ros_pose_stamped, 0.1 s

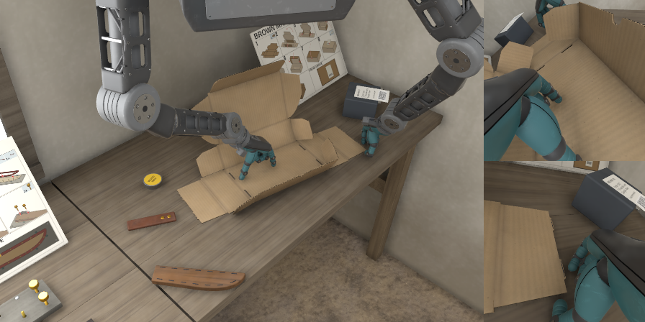R 178 -410 -3, -6 16 -98, 97 -24 -10, 28, tips 16 17 107, 16 76 106, 6 43 75, -10 40 67. L 137 -49 13, 1 -1 -100, -34 94 -1, 70, tips 15 12 123, 15 -102 125, 6 -43 74, -10 -40 66. Base. Camera -913 240 966, 74 -17 -65, -21 -98 1
right_pose: {position: {x: 0.1785, y: -0.4102, z: -0.0031}, orientation: {x: -0.786, y: -0.612, z: -0.028, w: 0.083}}
right_gripper: {position: 0.0279}
right_thumb: {thumb_x: 0.0162, thumb_y: 0.0167, thumb_z: 0.1068}
right_index: {index_x: 0.0163, index_y: 0.0759, index_z: 0.1063}
right_middle: {middle_x: 0.0063, middle_y: 0.0432, middle_z: 0.0746}
right_ring: {ring_x: -0.0099, ring_y: 0.0402, ring_z: 0.0666}
left_pose: {position: {x: 0.1373, y: -0.0490, z: 0.0132}, orientation: {x: -0.175, y: 0.985, z: -0.005, w: 0.004}}
left_gripper: {position: 0.0698}
left_thumb: {thumb_x: 0.0150, thumb_y: 0.0121, thumb_z: 0.1230}
left_index: {index_x: 0.0153, index_y: -0.1021, index_z: 0.1248}
left_middle: {middle_x: 0.0061, middle_y: -0.0433, middle_z: 0.0744}
left_ring: {ring_x: -0.0101, ring_y: -0.0402, ring_z: 0.0662}
base: {forward: 0.0000, left: 0.0000, turn_left: 0.000}

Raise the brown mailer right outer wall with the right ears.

right_pose: {position: {x: 0.1771, y: -0.4096, z: -0.0052}, orientation: {x: -0.786, y: -0.612, z: -0.026, w: 0.085}}
right_gripper: {position: 0.0286}
right_thumb: {thumb_x: 0.0161, thumb_y: 0.0165, thumb_z: 0.1068}
right_index: {index_x: 0.0161, index_y: 0.0774, index_z: 0.1076}
right_middle: {middle_x: 0.0063, middle_y: 0.0432, middle_z: 0.0747}
right_ring: {ring_x: -0.0099, ring_y: 0.0402, ring_z: 0.0667}
left_pose: {position: {x: 0.1348, y: -0.0448, z: 0.0041}, orientation: {x: -0.174, y: 0.985, z: 0.002, w: 0.002}}
left_gripper: {position: 0.0548}
left_thumb: {thumb_x: 0.0171, thumb_y: 0.0009, thumb_z: 0.1261}
left_index: {index_x: 0.0155, index_y: -0.0930, index_z: 0.1270}
left_middle: {middle_x: 0.0061, middle_y: -0.0432, middle_z: 0.0748}
left_ring: {ring_x: -0.0106, ring_y: -0.0401, ring_z: 0.0660}
